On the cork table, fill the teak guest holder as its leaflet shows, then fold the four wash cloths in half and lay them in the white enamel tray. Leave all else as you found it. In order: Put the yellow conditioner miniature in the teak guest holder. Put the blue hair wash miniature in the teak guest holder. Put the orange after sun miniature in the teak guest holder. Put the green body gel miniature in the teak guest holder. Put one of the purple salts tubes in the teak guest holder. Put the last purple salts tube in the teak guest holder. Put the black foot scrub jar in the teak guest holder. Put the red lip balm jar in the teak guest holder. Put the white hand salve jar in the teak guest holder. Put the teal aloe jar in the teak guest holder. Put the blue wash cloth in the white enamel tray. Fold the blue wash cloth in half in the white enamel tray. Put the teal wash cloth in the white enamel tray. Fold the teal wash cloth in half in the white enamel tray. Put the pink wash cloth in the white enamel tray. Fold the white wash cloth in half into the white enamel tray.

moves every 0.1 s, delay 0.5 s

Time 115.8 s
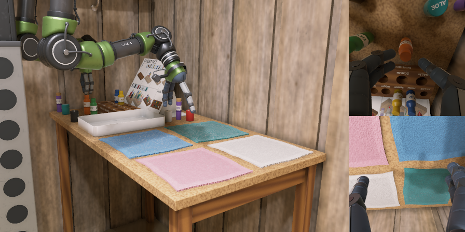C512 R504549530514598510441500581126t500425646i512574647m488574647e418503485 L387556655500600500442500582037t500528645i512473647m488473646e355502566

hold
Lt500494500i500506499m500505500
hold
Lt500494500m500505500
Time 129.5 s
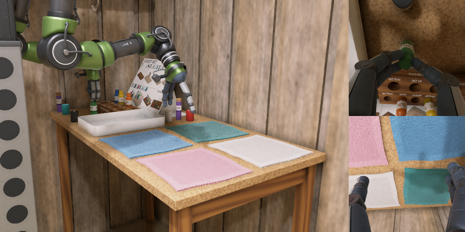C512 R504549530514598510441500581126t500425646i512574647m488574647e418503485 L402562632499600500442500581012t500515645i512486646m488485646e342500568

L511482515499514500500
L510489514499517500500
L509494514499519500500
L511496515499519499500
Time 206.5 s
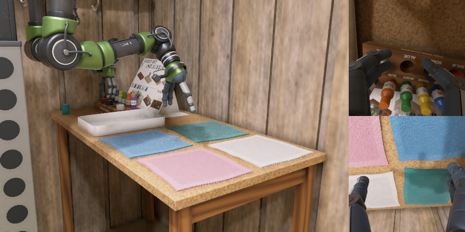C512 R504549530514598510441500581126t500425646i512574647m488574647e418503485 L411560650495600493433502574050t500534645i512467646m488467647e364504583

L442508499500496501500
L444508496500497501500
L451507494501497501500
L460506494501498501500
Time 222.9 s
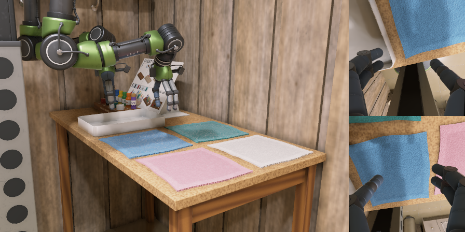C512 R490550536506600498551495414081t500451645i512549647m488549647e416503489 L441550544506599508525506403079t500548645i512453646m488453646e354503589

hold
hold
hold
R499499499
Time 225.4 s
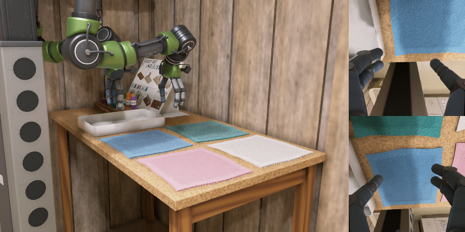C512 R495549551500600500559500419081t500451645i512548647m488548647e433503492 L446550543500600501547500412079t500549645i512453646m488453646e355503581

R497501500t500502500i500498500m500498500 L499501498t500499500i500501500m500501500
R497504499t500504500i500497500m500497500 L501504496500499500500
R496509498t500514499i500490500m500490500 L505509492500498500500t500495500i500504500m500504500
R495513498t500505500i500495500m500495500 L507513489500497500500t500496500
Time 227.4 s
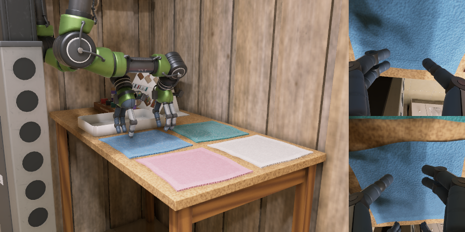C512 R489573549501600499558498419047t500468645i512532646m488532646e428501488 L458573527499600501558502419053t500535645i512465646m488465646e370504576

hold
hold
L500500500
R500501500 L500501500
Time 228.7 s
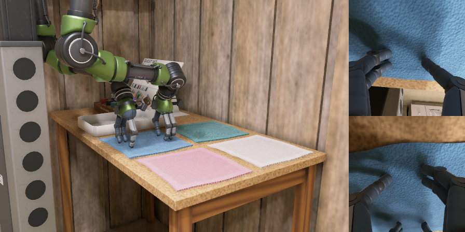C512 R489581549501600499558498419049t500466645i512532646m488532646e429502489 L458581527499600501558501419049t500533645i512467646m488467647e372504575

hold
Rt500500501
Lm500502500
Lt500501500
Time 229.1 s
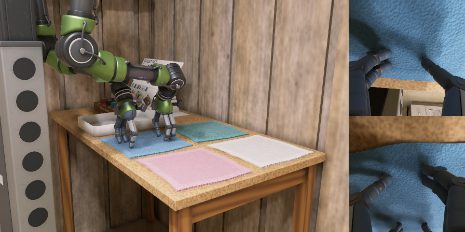C512 R489582549501600499558498419049t500467645i512532646m488532646e429502489 L458582527499600501558501419049t500533645i512467646m488467647e372504575

L499502500i500502500
Lm500502500
hold
Lm500502500
hold
Rt500502500i500497500m500497500 Lt500498500i500504500m500504500
Rt500508498i500495499m500495499 Lt500493499i500506499m500506499
R499502500t500515496i500489498m500489498 Lt500485497i500512498m500511498
Rt500521494i500485497m500485497 Lt500480494i500515496m500514496
R499502500t500521493i500484496m500483496 Lt500482495i500515497m500514497
Rt500514496i500487497m500487497 L499502500t500490497
R499501500t500504501i500494500m500494500 Lt500499501i500504500m500504500
R499501500t500497504i500499502m500499502 L499501500t500503503i500501502m500500502
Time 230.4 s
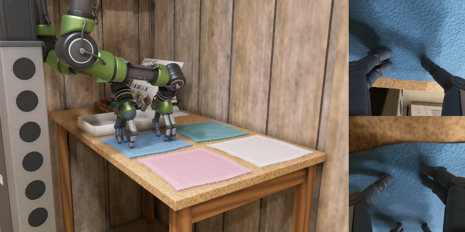C512 R489582549501600499558499419048t500467646i512532646m488532646e429502489 L458581527499600501558501419048t500533646i512468647m488468647e372504575

R499502500t500495504i500501502m500501502 L499502500t500504503i500499502m500499502
R499503499i500501502m500501502 Lt500504503m500498502
Rt500496503i500502502m500502502 Lm500499501
hold
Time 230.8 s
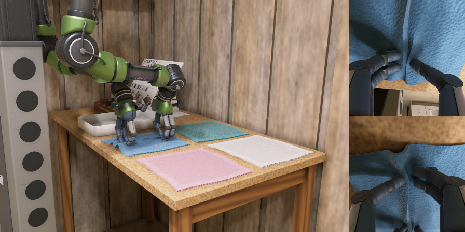C512 R489582549501600499558498419009t500490639i512516643m488516643e430502489 L458582527499600501558502419012t500512640i512483644m488483643e372504575

R499502500t500496502 L499502500t500503501
Rt500493502i500505501m500505501 Lt500505501i500497501m500497501
Rt500489503i500508502m500508502 Lt500508502i500494502m500494502
Rt500487503i500510502m500510502 Lt500510502i500492502m500493502
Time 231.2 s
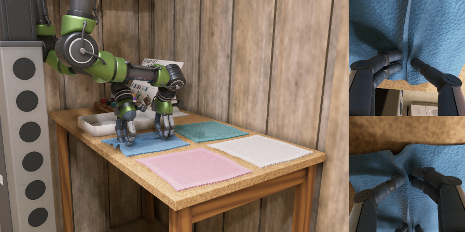C512 R489582549502600499558498419009t500489642i512514644m488514644e430502489 L458582527499600501558501419014t500515643i512484645m488483645e372504575

Rt500487502i500510502m500510502 Lt500509502i500492502m500493502
Rt500487502i500510502m500510502 Lt500509502i500492502m500492502
Rt500487502i500510502m500510502 Lt500509501i500492501m500492501
Rt500488502i500510502m500510502 Lt500509501i500493501m500492501
R499502499t500494501i500504501m500505501 Lt500503501i500497501m500497501
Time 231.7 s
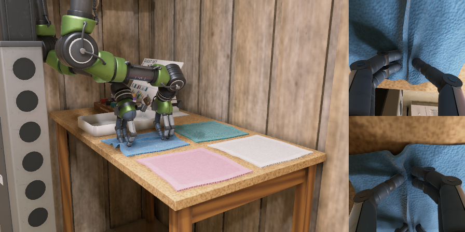C512 R489582549502600499558498419013t500486643i512516645m488516645e430502489 L458582527499600501558501419019t500518644i512482645m488482645e372504575

Rt500503500i500497500m500498500 Lt500495500i500504500m500504500
Rt500512497i500491498m500491498 Lt500486497i500510498m500511498
R499503499t500520494i500485496m500485496 L498502501t500478492i500517495m500517495
Rt500523491i500482494m500482494 Lt500478490i500518494m500519493
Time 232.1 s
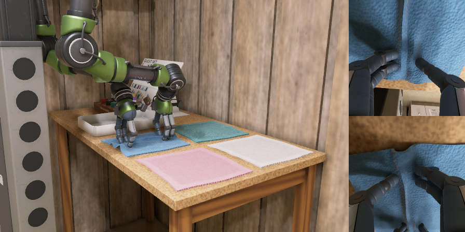C512 R489582549502600499558498419028t500477644i512522646m488521646e430502489 L458582527499600501558501419029t500524645i512477646m488478646e372504575

Rt500517493i500484495m500485495 L499502500t500486494i500513496m500513495
Rt500507498i500491498m500492498 Lt500496500i500505500m500506499
R499501500t500501502i500498501m500497501 Lt500500502i500501501m500502501
Rt500498502i500500501m500500501 L500501500t500502502i500500501m500500501
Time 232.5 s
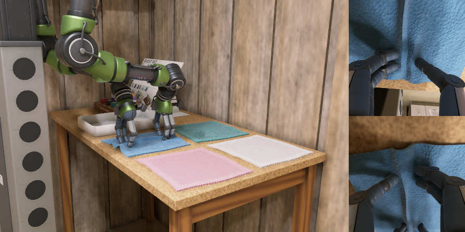C512 R489582549502600499558498419022t500481643i512520645m488520645e429502489 L458582527499600501558501419021t500518644i512481645m488481646e372504575

R500502500t500497503i500501502m500500502 L500503500t500503502i500499501m500500501
R500503499t500496503m500501502 Lt500503502m500499501
Rt500495503i500503502m500502502 L499502500t500504502i500498501
Rt500496502 Lt500504502i500498502m500498501
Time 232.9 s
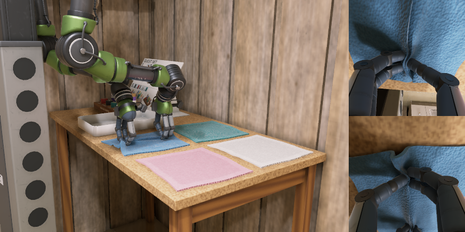C512 R489582549501600499558498419000t500493640i512509643m488510643e430502489 L458582527499600501558501419003t500509641i512489644m488489644e372504575

Rt500495502i500504502m500504502 Lt500504502i500497502m500497501
R499502500t500493502i500507502m500506502 Lt500506502i500496502m500496502
Rt500492503i500508502m500507502 Lt500506502i500495502m500495502
Rt500492503i500508502m500508503 Lt500507502m500495502
R500503499t500492503i500508502m500509503 Lt500507502i500494502m500494502
Rt500495502i500504502m500505502 Lt500505502i500496502m500496502
R500503499t500500501i500500501m500501501 Lt500498500i500501500m500501500
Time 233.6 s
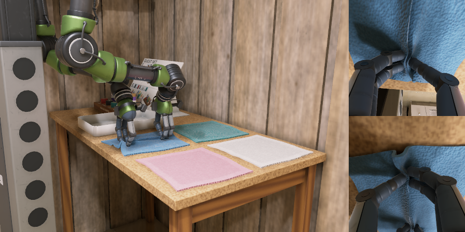C512 R489582549501600499558498419002t500490643i512509644m488509644e430502489 L458582527499600501558501419006t500511643i512488645m488488645e372504575

Rt500504499i500496499m500498500 Lt500492497i500506498m500506498
R500502499t500506497i500494498m500496499 Lt500487494i500510496m500510496
Rt500509496i500492497m500494498 L499502501t500485493i500511496m500512495
R499502500t500514493i500488495m500489495 Lt500483491i500514494m500515494
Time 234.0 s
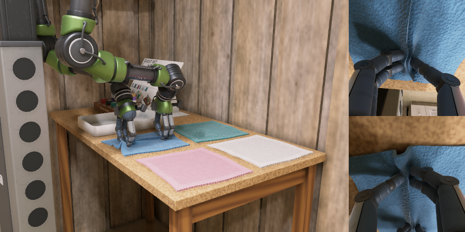C512 R489582549501600499558498419008t500487644i512512645m488511645e430502489 L458582527499600501558501419010t500514644i512487645m488487645e372504575

Rt500517491i500486494m500485494 L500502500t500483491i500515494m500515494
R499502500t500517491i500486494 Lt500483491
Rm500486494
hold
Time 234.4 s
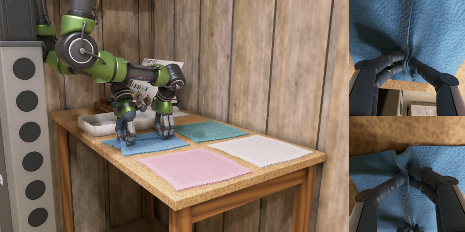C512 R489582549501600499558498419004t500490643i512510645m488511645e430502489 L458582527499600501558501419004t500510642i512489644m488489644e372504575

R499502500t500517491
hold
R499503500i500486494
Rm500486494
hold
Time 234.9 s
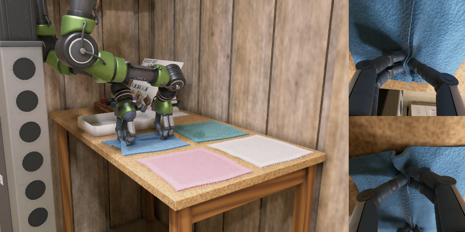C512 R489582549501600499558498419000t500492642i512508644m488508644e430502489 L458582527499600501558502419002t500509642i512490644m488490644e372504575

R499502500
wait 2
R499501500
R499499500 L499500500
R499496500 L499497500
R499493499 L499493499
R500488499 L499488499m500515494
R500485499 L499484500
R499482500 L499482500i500514494
R499480501 L499481500t500482491
R499480500 L499480500
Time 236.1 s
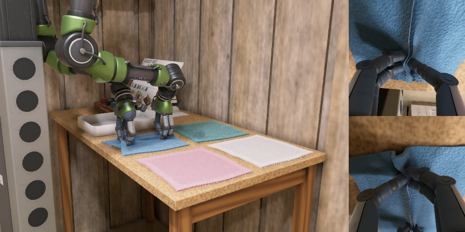C512 R489582549501600499558498419000t500493642i512507644m488507644e429502489 L458582527499600501558501419001t500509642i512490644m488491644e372504575

R500480500 L499480500
R500480500 L499480500i500515494m500515493
R499479500 L499480500
R499479500 L499479500
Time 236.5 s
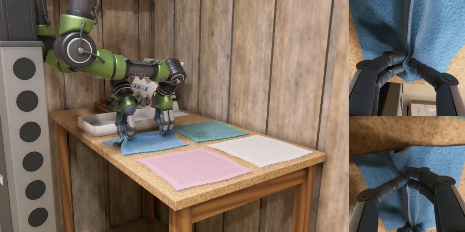C512 R489576549501600499558498419000t500493642i512507644m488507644e428502489 L458576527499600501558501419001t500509642i512491644m488491644e371504576

R499480500 L499479500
R499480501 L499479501i500515493
R498480503 L499480503
R497481506 L498481505
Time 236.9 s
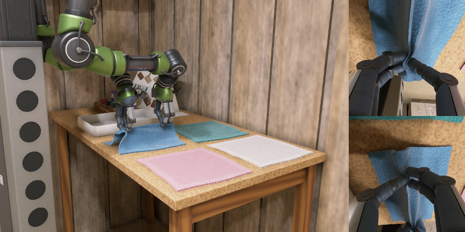C512 R489570549501600499558498419000t500493642i512507644m488507644e427501488 L458570527499600501558501419001t500509642i512491644m488491645e370504576

R497481508 L496482507
R496483510 L495483510
R495484512 L495485512
R494486514 L494487514
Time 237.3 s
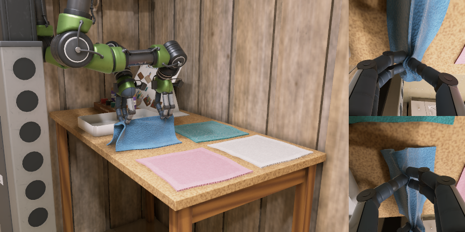C512 R489562549501600499558498419000t500493642i512507644m488507644e427501488 L458562527499600501558501419001t500509642i512491645m488491645e369504576

R494488516 L494488515
R494489516 L494488515
R494488516 L494489516
R495489514 L494490515
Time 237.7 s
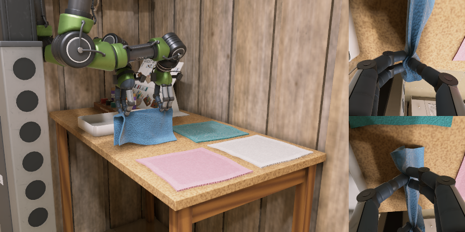C512 R488555552501600499558498419000t500493642i512507644m488507644e428501487 L457555530499600501558501419001t500509642i512491645m488491645e368504577

R495491513 L495491513
R496494509 L496493509
R497495506 L497495505
hold
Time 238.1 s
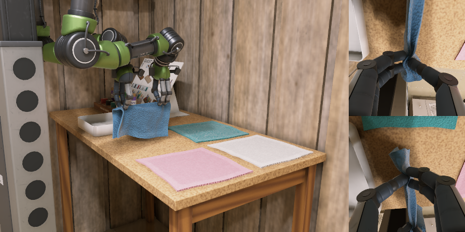C512 R486551557501600499558498419000t500493642i512507644m488507644e431502487 L455551535499600501558501419001t500509642i512491645m488491645e365504578

R499498501 L498499501
hold
L499500500
hold
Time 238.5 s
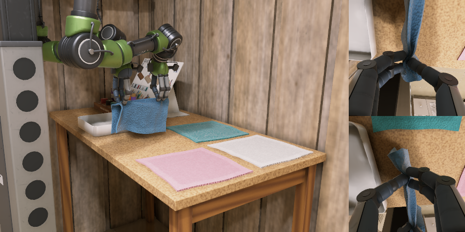C512 R484548562501600499558498419000t500493642i512507644m488507644e433502487 L453548540499600501558501419001t500509642i512491645m488491645e362504579

hold
hold
hold
hold
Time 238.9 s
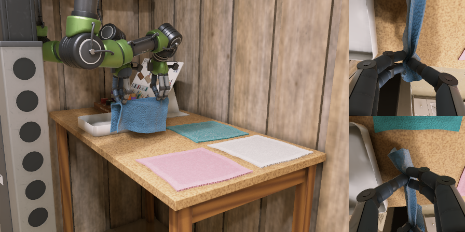C512 R484548562501600499558498419000t500493642i512507644m488507644e434502488 L453547540499600501558501419001t500509642i512491645m488491645e362504579

hold
hold
hold
hold
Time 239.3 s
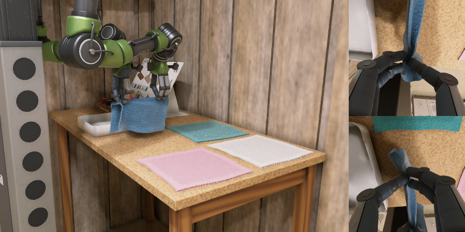C512 R484547562501600499558498419000t500493642i512507644m488507644e434502488 L453548540499600501558501419001t500509642i512491645m488491645e362504579

hold
hold
hold
hold
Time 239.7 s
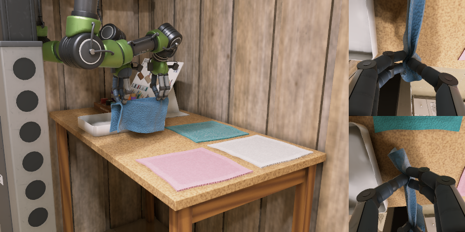C512 R484548562501600499558498419000t500493642i512507644m488507644e434502488 L453548540499600501558501419001t500509642i512491645m488491645e362504579

hold
hold
hold
hold
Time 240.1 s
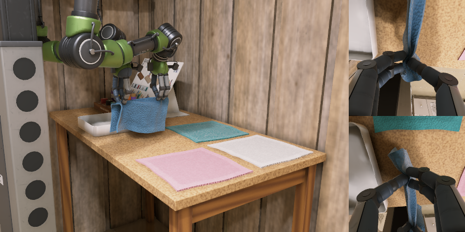C512 R484548562501600499558498419000t500493642i512507644m488507644e434502488 L453548540499600501558501419001t500509642i512491645m488491645e362504579

hold
hold
hold
hold
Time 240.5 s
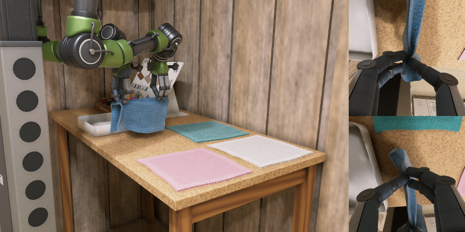C512 R484548562501600499558498419000t500493642i512507644m488507644e434502488 L453548540499600501558501419001t500509642i512491645m488491645e362504579

R498499502 L498498501
R497498504 L497497504
R495496509 L495496509
R493494513 L493494513
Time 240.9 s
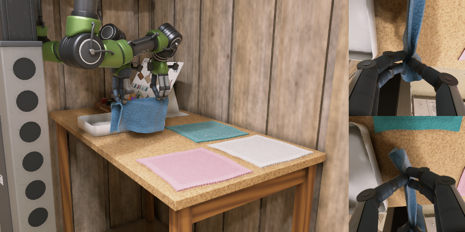C512 R484548562501600499558498419000t500493642i512507644m488507644e434502488 L453548540499600501558501419001t500509642i512491645m488491645e362504579

R490492517 L491493516
R489491519 L489491519
R489490520500501501500 L488491520
R489490520 L489490521
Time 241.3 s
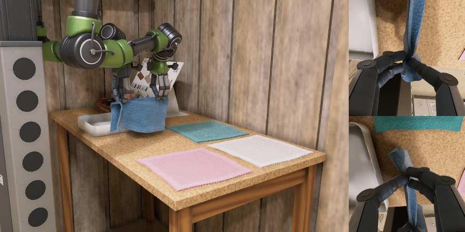C512 R484547563501600499558498419000t500493642i512507644m488507644e434502488 L453547541499600501558501419001t500509642i512491645m488491645e361504579

R488491520 L489491521501501500500
R488491521 L489492521
R488492521 L488493521
R488494521 L488494521
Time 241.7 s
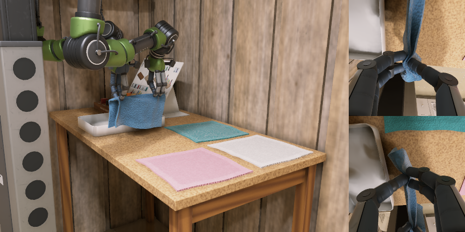C512 R481545568502600499558498419000t500493642i512507644m488507644e437503489 L450545546499600501558501419001t500509642i512491645m488491645e357504580

R488496522501500500500 L488496521
R488499522 L488499521
R488503521 L488504521
R489507519 L489508520
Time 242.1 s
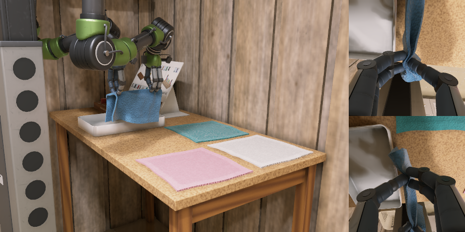C512 R476541577501600498558498418000t500493642i512507644m488507644e441503492 L445541555499600501558502418001t500509642i512491645m488491645e353503580

R491514515 L491514515
R493518511 L493518511
R495522507 L494522507
R495523506 L495523506
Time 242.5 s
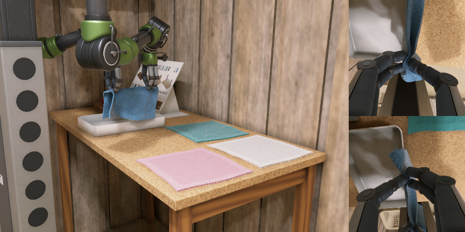C512 R472540585501600499558499418000t500493642i512507644m488507644e444504495 L441540563499600501558502418001t500509642i512491645m488491645e348502578

R494521508500500500500 L494521508500500499500
R491518511499500499500 L491518512499500499500
R489514515498500498500 L488515515498500498500
R487512518498500498500 L487512517497500498500
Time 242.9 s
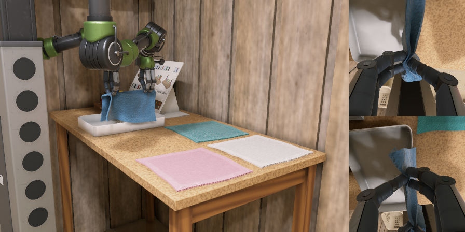C512 R469545590501600499558498418000t500493642i512507644m488507644e445504498 L438545568499600501558502418001t500509642i512491645m488491645e344501576

R487511519498500498500 L487511518497500498500
R486511518498500499500 L487512518498500498500t500481490
R487511517498500498500 L487513518498500498500
R487512517498500498500 L487513517498500498500
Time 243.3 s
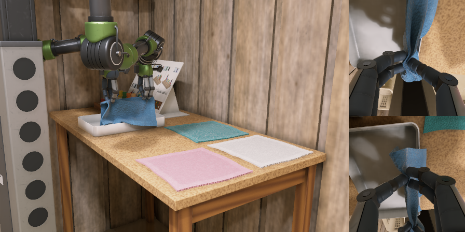C512 R467553593501600498558497418000t500493642i512507644m488507644e446504499 L436553572500600501558501418001t500509642i512491645m488491645e341500574

R488513517498500498500 L488513517498500499500
R488514517498500499500 L488514516498500499500
R489515516498500499500 L489515516498500499500
R489516515498500499500 L489516515498500499500
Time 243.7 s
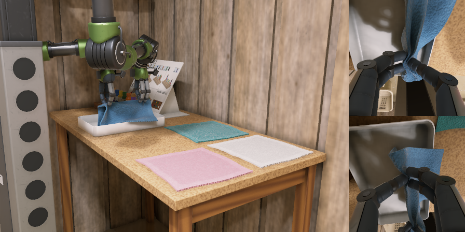C512 R463557599503600495558494418000t500493642i512507644m488507644e448504505 L432557577502600497558497418001t500509642i512491645m488491645e338499569

R489516514m500486494 L490516515499500499500
R490517514499500499500 L490517514499500499500
R491518512 L490519512
R492519511t500517491 L492520511
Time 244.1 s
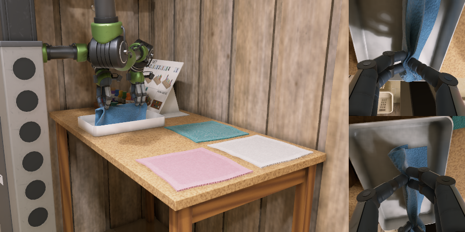C512 R458563606506599491557490419000t500493642i512507644m488508644e448503511 L427563584504600494558493419001t500509642i512491644m488491645e338498563

R493518508 L493518508500501500500
R495515505 L495515505
R497511502 L497511502
R499507501 L499507501
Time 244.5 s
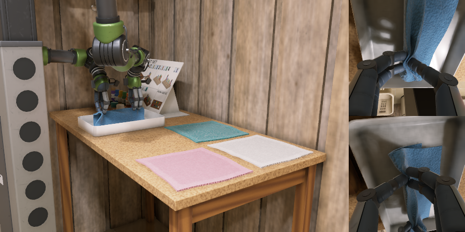C512 R454568611507599489557487419000t500493642i512507644m488507644e449503518 L423568589506600492558490419001t500509642i512491644m488491644e341498559

R499503500
hold
hold
hold
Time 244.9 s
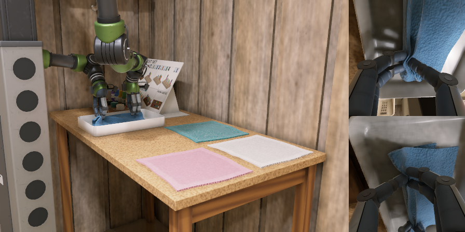C512 R452575615507599489557487419000t500493642i512507644m488507644e449502522 L421575593506599492557490419001t500509642i512491644m488491644e344499558

hold
hold
R501499498 L500499498
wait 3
R500497499 L500498499
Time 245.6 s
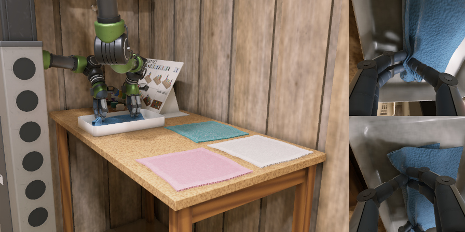C512 R451577615507599489557487419000t500493642i512507644m488507644e449501523 L421577593506599492557490418001t500509642i512491644m488491644e344499558

R500494499 L500495498
R500489498501500500500 L500489498501500500500
R500484497502500501500 L500484497502500501500
R501479496502500501500 L500479497503500502500
R501476496503501502500 L501476496503500502500
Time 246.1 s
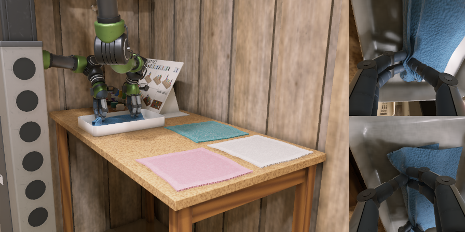C512 R452577615507599489557487419000t500493642i512507644m488507644e449501523 L421576593506599492557490418001t500509642i512491644m488491644e344499558

R501474498503501502500 L500475498503500502500
R500474499503500502500 L500475499503500502500
R498474501503500502500 L499474501503500502500
R497474503503500502500 L497474502503500502500
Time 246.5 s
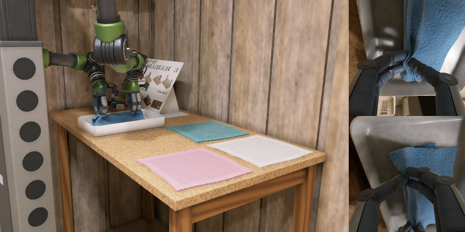C512 R452573615507599490557488419000t500493642i512507644m488507644e449502521 L421573593506600493557491418001t500509642i512491644m488491644e343499558

R496475504503500502500 L496475504503500502500
R496475505503500502500 L495475505503500502500
R495475506 L495476506
R495476507 L495476506
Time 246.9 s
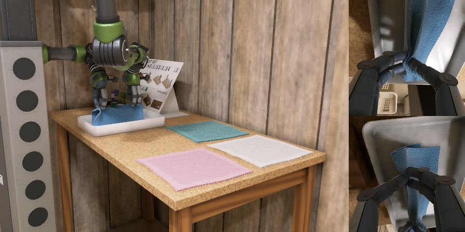C512 R452565614504600494557492418000t500493642i512507644m488507644e449503518 L421565592503600497557496418001t500509642i512491644m488491645e340498558

R495479506 L495479506
R496483505 L495483505
R497488503 L496489503
R497492502 L498493502
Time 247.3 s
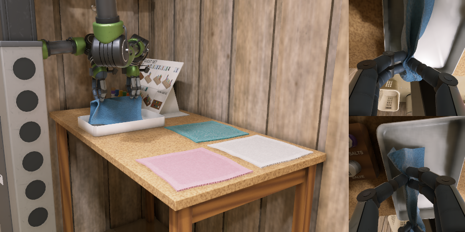C512 R451555616502600498557497418000t500493642i512507644m488507644e449503517 L420555594500600501558501418001t500509642i512491645m488491645e340498558

L499496500
R499498500
hold
hold
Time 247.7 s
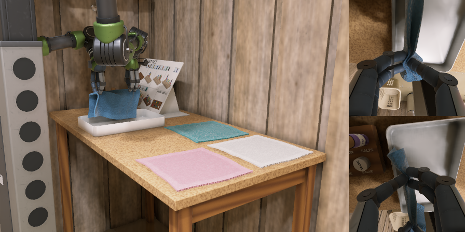C512 R449548618501600498557498418000t500493642i512507644m488507644e449502520 L418548597500600501558501418001t500509642i512491645m488491645e341498556

hold
hold
hold
hold
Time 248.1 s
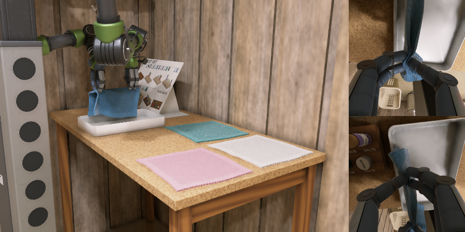C512 R449546619501600498557498418000t500493642i512507644m488507644e449502521 L418546597500600501558501418001t500509642i512491645m488491645e341498556

hold
hold
hold
hold
